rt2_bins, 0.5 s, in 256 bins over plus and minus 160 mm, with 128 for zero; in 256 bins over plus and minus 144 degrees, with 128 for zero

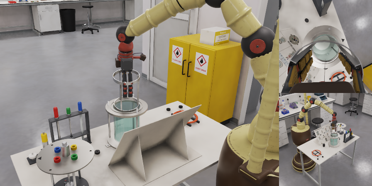R 624 293 302, 13 -8 -99, 91 -40 15, 85. Base. Camera -375 920 810, 74 -53 -41, -58 -82 1

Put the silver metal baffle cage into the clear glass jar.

0 132 126 121 130 131 128 83 128 128 128
